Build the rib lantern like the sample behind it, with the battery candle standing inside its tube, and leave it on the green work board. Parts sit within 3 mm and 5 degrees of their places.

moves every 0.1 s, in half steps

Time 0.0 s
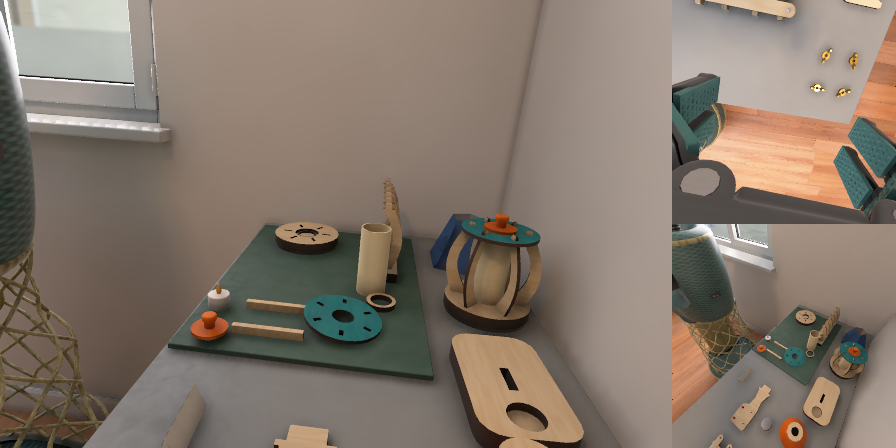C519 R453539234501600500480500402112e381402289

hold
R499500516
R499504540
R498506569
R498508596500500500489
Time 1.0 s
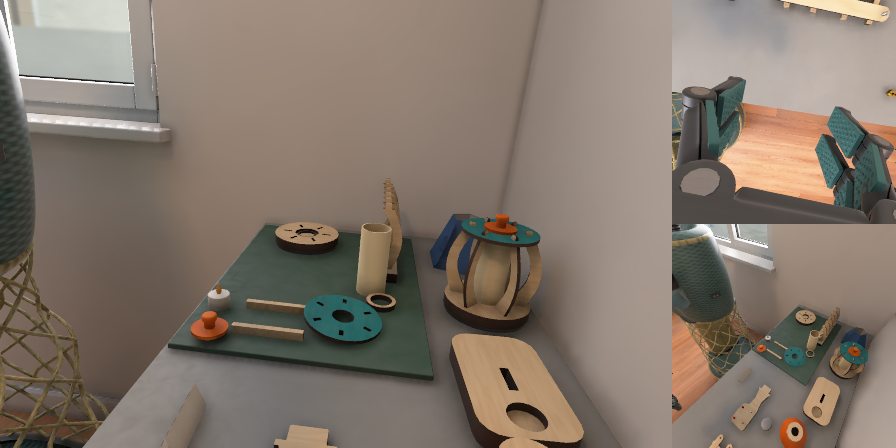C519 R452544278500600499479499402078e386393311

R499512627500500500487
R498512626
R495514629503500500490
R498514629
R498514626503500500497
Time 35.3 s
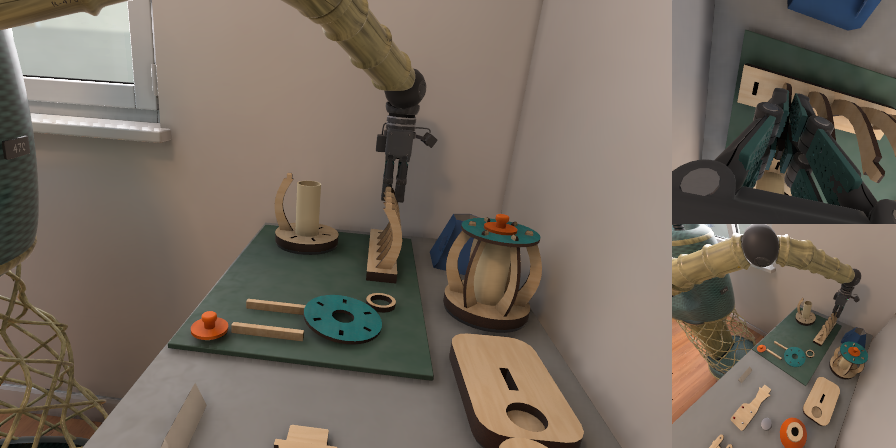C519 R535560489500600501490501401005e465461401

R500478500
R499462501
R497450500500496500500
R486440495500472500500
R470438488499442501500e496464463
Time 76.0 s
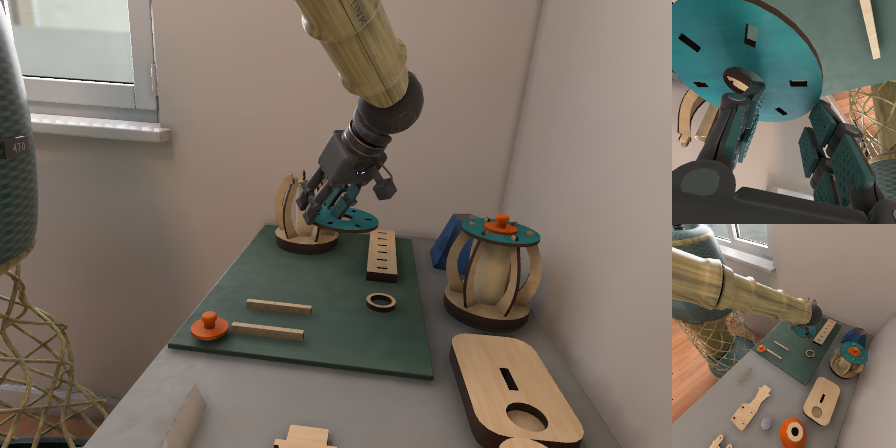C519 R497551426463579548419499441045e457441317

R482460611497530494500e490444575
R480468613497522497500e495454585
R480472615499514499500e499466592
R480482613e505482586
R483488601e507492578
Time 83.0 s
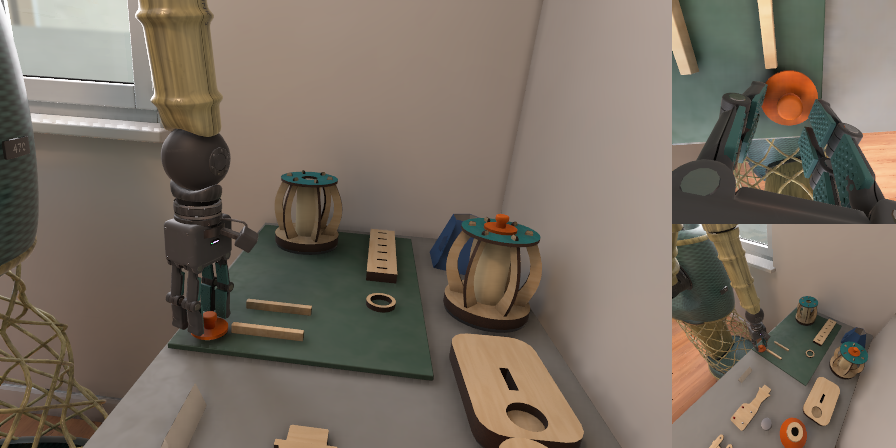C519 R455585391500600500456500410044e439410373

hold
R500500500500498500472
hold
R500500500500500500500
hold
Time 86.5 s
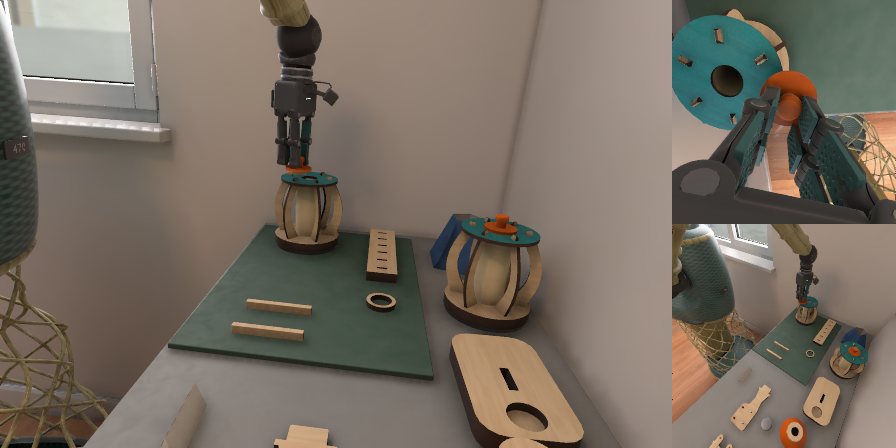C519 R480539475499600500456500410020e434409388

R528502597e518540566
R521512571
R513516545
R506510520
hold
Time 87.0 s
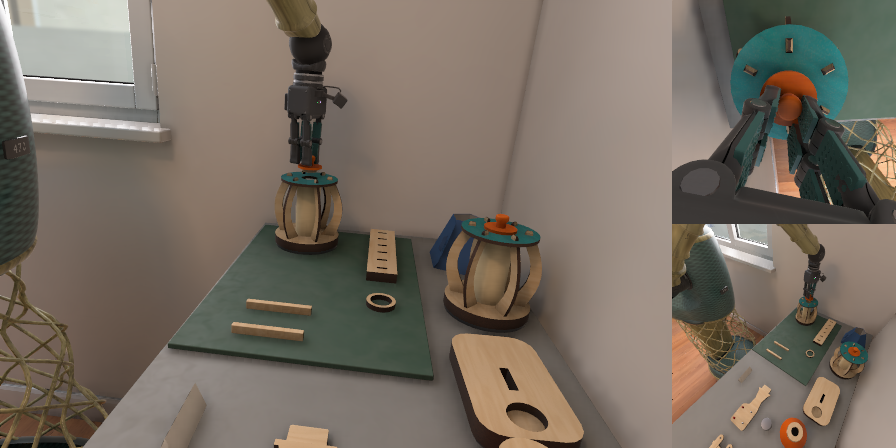C519 R484542489500600501456500410020e437417400

hold
hold
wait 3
R500500497
hold
hold
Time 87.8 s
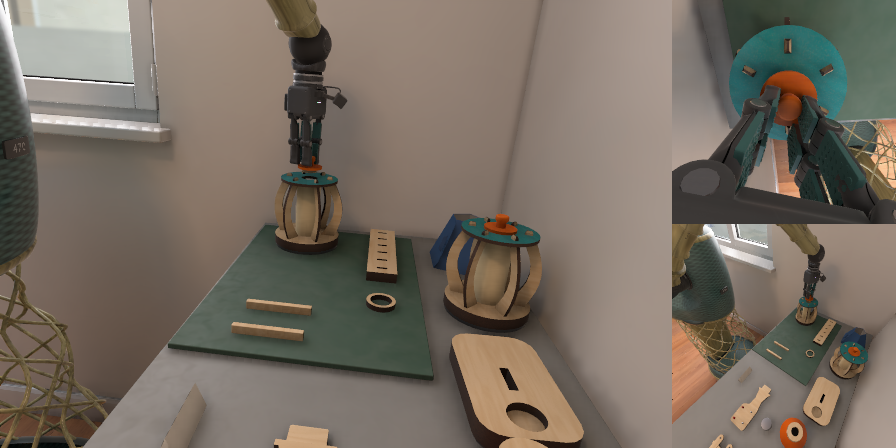C519 R484542489500600501456501410020e437417400

hold
R500508500
R500518500
R500518500
R500512500
R499508499
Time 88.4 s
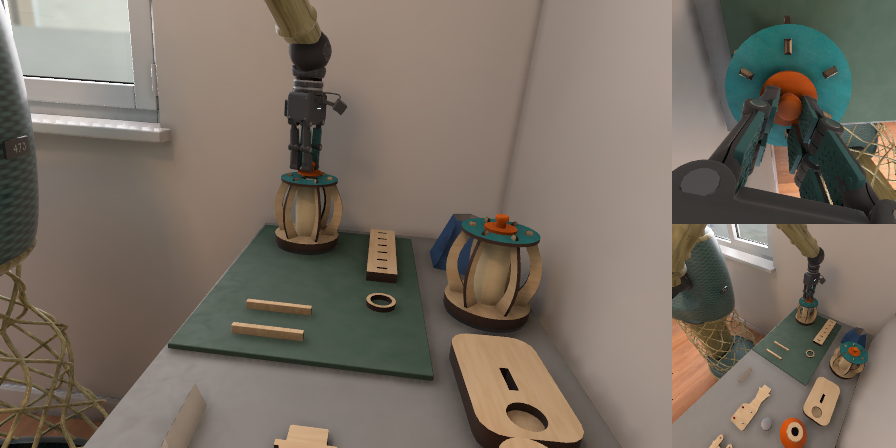C519 R484545489500600501456500410020e438419401

R499508499
R500510500
R500512500
hold
hold
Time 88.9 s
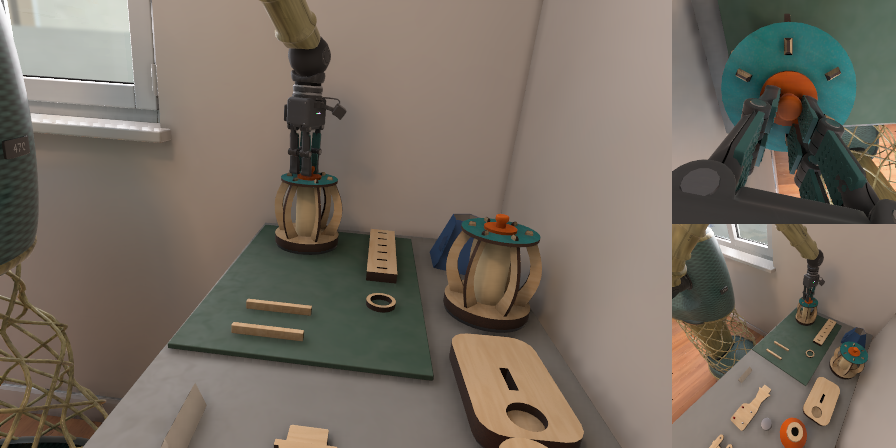C519 R484548488500600501456501410020e438419402

hold
R500502500499500501516
hold
R500500500500500500500
hold
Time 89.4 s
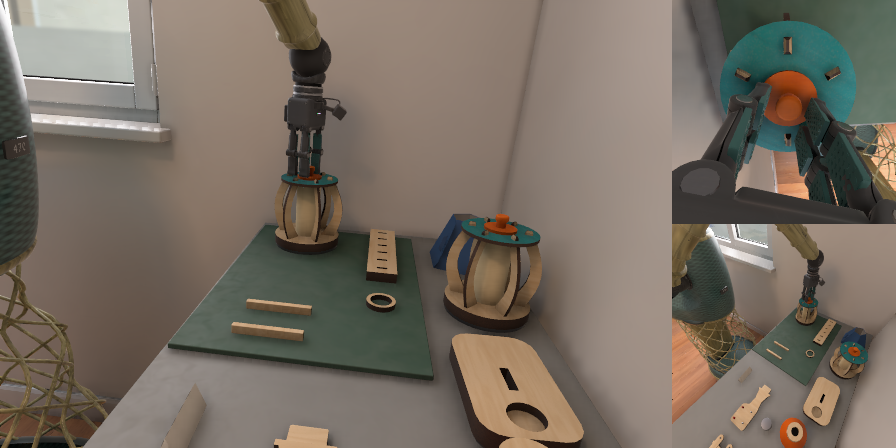C519 R484548488499600500456500410036e438420402

R500492500
R500478500
R500460500
R500446500e489480479
R497434497500500500514e486476474
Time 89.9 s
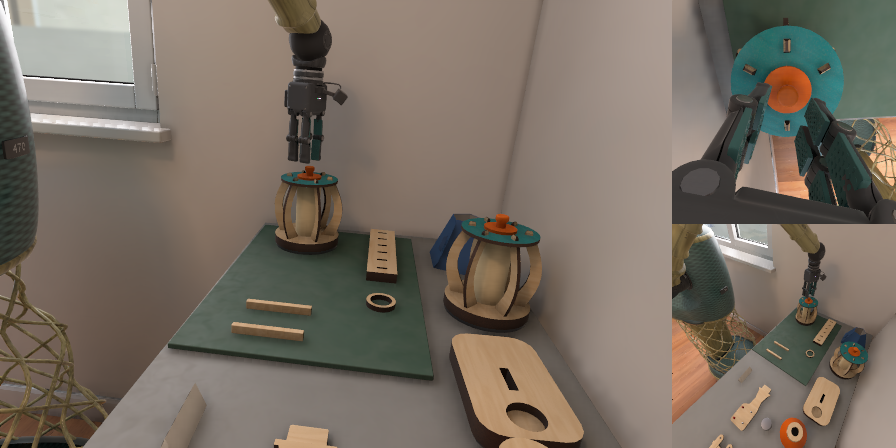C519 R484538488500600500456500410036e436416400

R493426493e478468471
R484422485500500500527e472460469
R474430476e469458463
R469444471500500500508e470462462
R468460467
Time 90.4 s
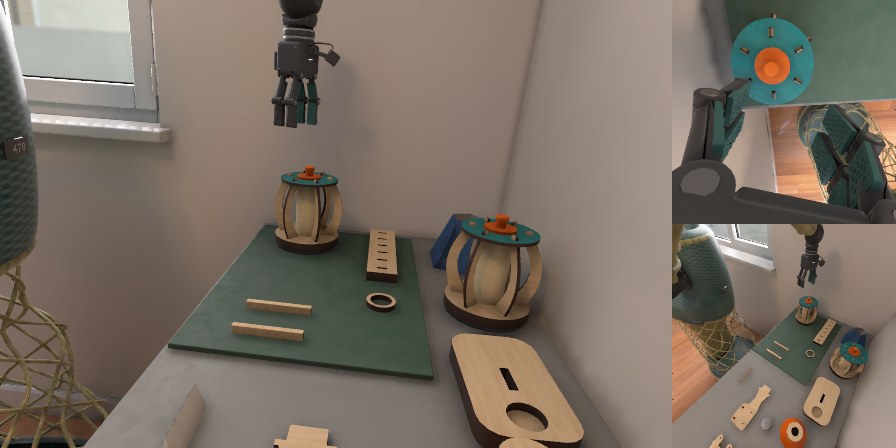C519 R479522484500600501456501410070e429406390

R472474471
R478484480
R485492489
hold
hold
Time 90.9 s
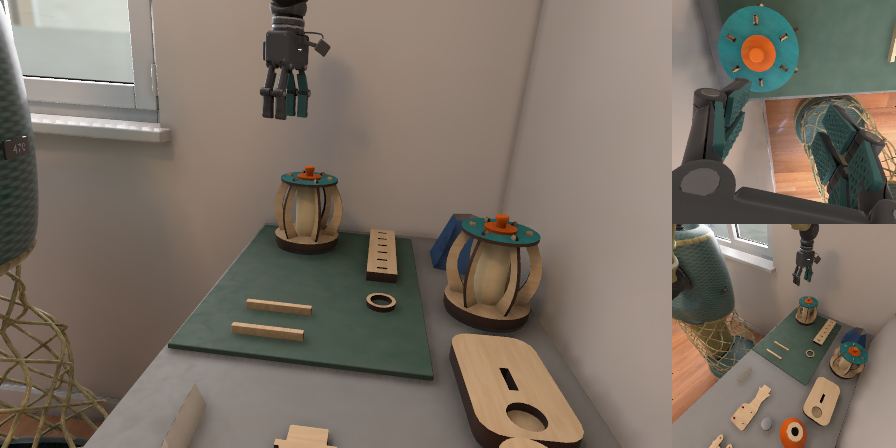C519 R474517479500600501456501410070e425402385

hold
hold
hold
hold
hold
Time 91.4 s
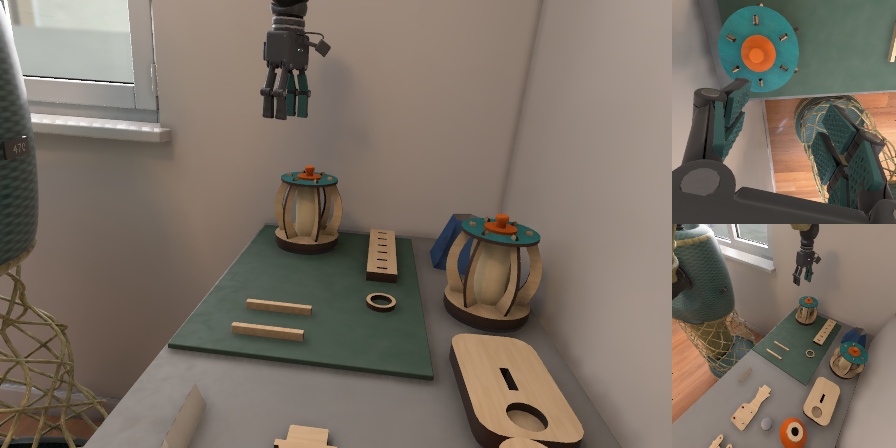C519 R474518479500600501456500410070e425402386

hold
hold
hold
hold
hold
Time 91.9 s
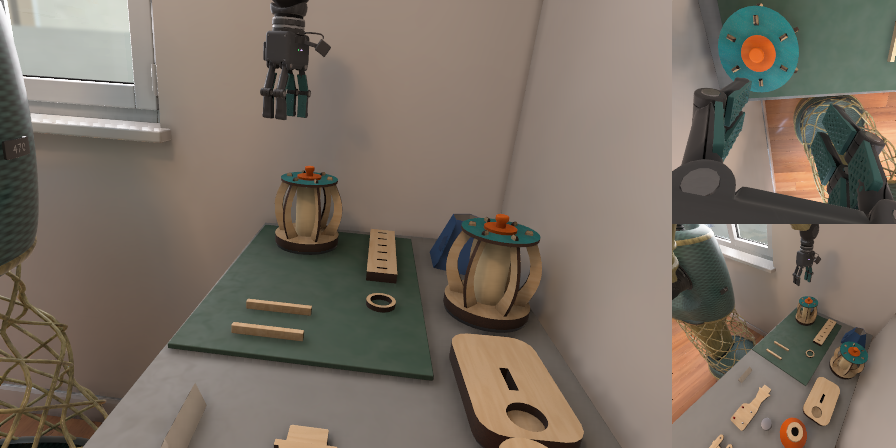C519 R474518479500600501456500410070e425402386

done
